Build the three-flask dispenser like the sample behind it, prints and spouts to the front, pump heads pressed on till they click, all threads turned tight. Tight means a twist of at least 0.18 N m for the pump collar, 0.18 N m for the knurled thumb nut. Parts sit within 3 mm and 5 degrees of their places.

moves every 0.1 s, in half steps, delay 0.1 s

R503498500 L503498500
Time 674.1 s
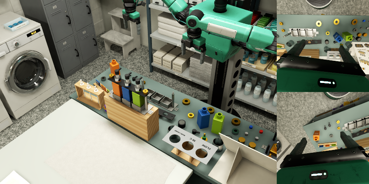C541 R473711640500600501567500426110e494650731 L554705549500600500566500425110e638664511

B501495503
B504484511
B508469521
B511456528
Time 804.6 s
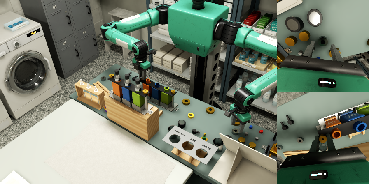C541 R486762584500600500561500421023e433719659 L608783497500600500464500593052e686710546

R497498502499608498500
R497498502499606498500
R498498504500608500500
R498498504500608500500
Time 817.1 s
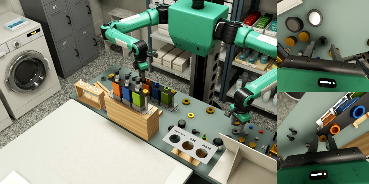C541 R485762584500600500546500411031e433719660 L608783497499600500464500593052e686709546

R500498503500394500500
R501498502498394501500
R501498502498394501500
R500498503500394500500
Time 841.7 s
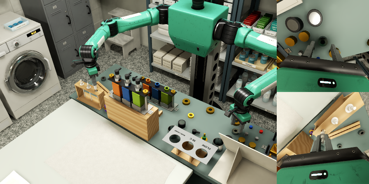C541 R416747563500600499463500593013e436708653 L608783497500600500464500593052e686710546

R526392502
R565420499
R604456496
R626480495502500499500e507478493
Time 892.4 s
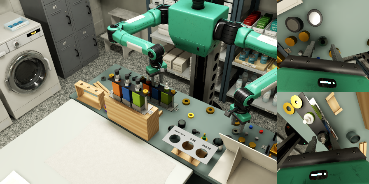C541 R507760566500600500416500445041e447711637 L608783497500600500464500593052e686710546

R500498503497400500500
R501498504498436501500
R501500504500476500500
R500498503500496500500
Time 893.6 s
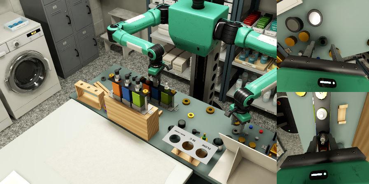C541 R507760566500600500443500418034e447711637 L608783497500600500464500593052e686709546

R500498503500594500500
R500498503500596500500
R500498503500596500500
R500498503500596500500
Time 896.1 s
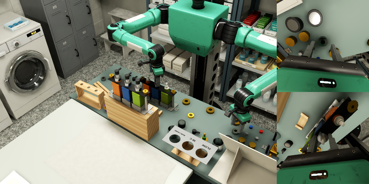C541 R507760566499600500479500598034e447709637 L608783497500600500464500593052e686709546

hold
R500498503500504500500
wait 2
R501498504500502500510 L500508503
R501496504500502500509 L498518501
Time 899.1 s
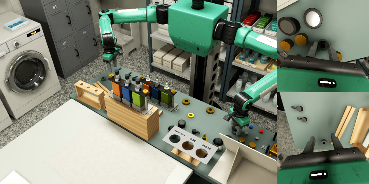C541 R433764614500600500471500404052e425717709 L608789497500600500464500593035e685710545

R415544557500434500500e507506551
R429554549500450500500e506506537
R459562529498472501500
R486564512
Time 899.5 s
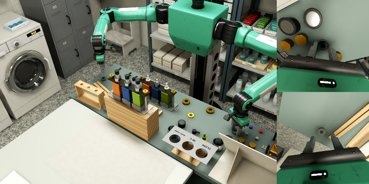C541 R418772624501600500511500401052e426718717 L608789497500600500464500593035e685709545

R500548503501498502500
R503528500
R503512500
R501502502
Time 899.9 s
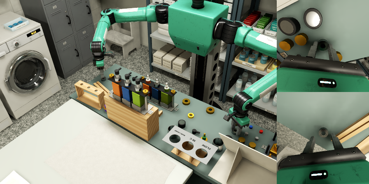C541 R416783625500600501516501401052e426721718 L608789496500600500464500593035e685709544

hold
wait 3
R503498500 L503500500
hold
hold
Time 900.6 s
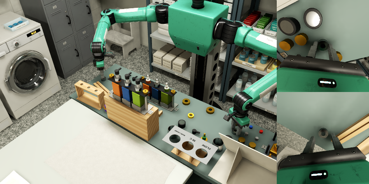C541 R417784625500600501516501401052e426721717 L608789496500600500464500593035e685709545

hold
L500484503
L500466503
L501438502
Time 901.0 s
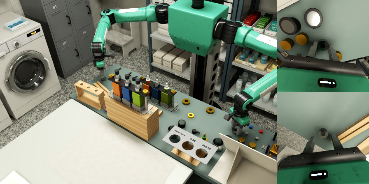C541 R417784625500600501516501401052e426721717 L608788496500600500464500593035e685709545

L498414504
L481402515500494500500
L459406529500486500500
R498498501 L430426546502474499500
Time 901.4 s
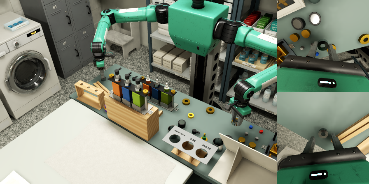C541 R417783625500600501516501401052e426721717 L605770498499600500461500592035e687708546

L407448562502462499500e448468463
L398460571500454500500e435462460
L398460574500446500500e431460460
L399460572501440502500e422458462
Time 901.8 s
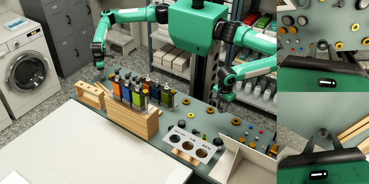C541 R416784625500600501516501401052e426722717 L586759511500600500436501577035e677702540

L397460572501436502500
L400462570500436500500
L398462571500434500500
L398462571501434502500e396450477
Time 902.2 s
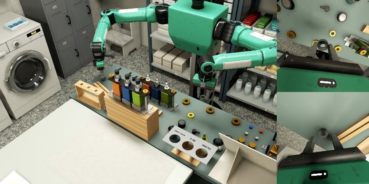C541 R416783625500600501516501401052e426722717 L564751526501600499408501540035e660693532

L401460571501436502500e392448485
L401460571500440500500e389450492
L400464570500442500500e387454498
L403474567500448503500e390460506
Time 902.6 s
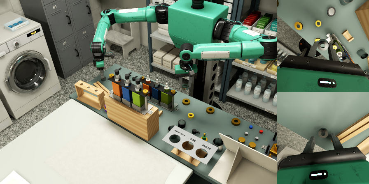C541 R416783625500600501516501401052e426722718 L542743542501600500400501496035e637682529

L411488564500456503500e395470510
L429506552501470502500e411486508
L447518539501480502500
L469524522501488502500
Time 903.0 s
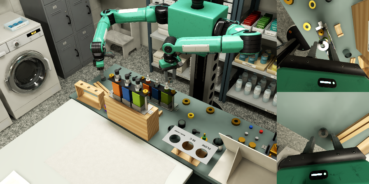C541 R416783625500600501516500401052e426722718 L524742554501600500405501468035e616675530

L489520508
L500510503
hold
hold
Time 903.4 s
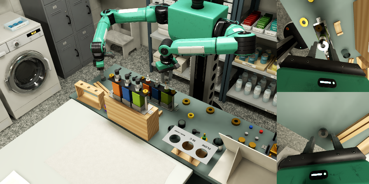C541 R416783625500600501516501401052e426722718 L521746556500600500407500464035e610676530

hold
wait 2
L504500499
L506500498
hold
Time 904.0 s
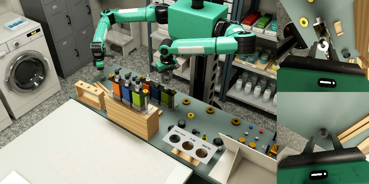C541 R416784625500600501516501401052e426722718 L521746556500600500407500464035e610676530

hold
hold
L502508503
L502518503
L502526503
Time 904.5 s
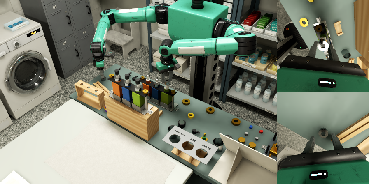C541 R416783625500600501516500401052e426722718 L521747556500600500407500464035e610676530

L501528502
L503526500
L503522500
L504516502
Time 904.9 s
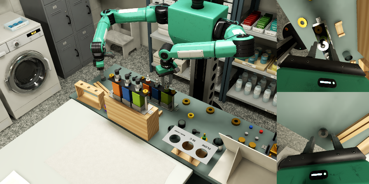C541 R416784625500600501516501401052e426722718 L521753556500600500407500464035e609679529

L504508502
hold
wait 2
L503500500
L503504500
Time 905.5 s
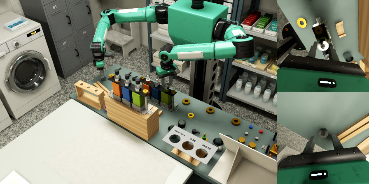C541 R416783625500600501516501401052e426722718 L521755556500600500407500464035e609680529

L503506500
L503508500
L503508500
L503508500
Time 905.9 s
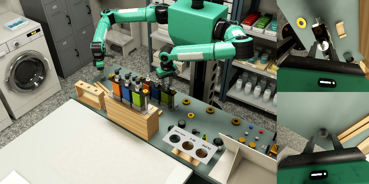C541 R416783625500600501516501401052e426722718 L521756556500600500407500464035e608681529

L503508500
L503498500
hold
hold
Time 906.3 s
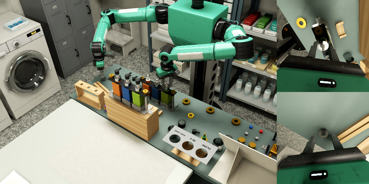C541 R416784625500600501516500401052e426722718 L521756556500600500407500464035e608681529

hold
hold
hold
hold
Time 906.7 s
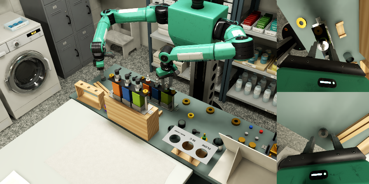C541 R416783625500600501516500401052e426722718 L521756556500600500407500464035e608681529

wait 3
L503500500
L503504500
L503508500
L503510500
L503498500
hold
hold
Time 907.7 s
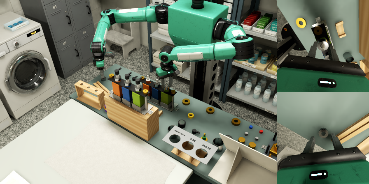C541 R416783625500600500516500401052e426722718 L521757556500600500407500464035e608681529

hold
hold
hold
hold
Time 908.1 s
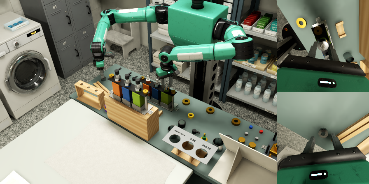C541 R416783625500600501516500401052e426722718 L521756556500600500407500464035e608681529

L503498498
hold
L504502499
L503506500
